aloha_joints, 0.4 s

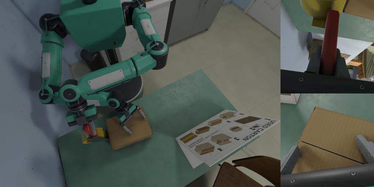R joints 70 13 -78 90 -139 64 44, 680 109 910, 56 39 -73, 58 -82 0, 110. L joints 99 4 -88 80 -122 85 -95, 711 -95 1087, 65 2 -76, -12 99 -7, 22. Torso joints 597. Base. Camera 831 119 1658, -41 6 -91, 21 98 -3
[1.726, 0.065, -1.544, 1.393, -2.124, 1.486, -1.652, 0.20, 1.220, 0.228, -1.364, 1.577, -2.418, 1.112, 0.769, 1.00, 0.597, 0.000, 0.000, 0.000]

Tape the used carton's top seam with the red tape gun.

[1.735, 0.080, -1.548, 1.412, -2.119, 1.500, -1.660, 0.00, 1.218, 0.221, -1.370, 1.565, -2.409, 1.125, 0.770, 1.00, 0.597, 0.000, 0.000, 0.000]
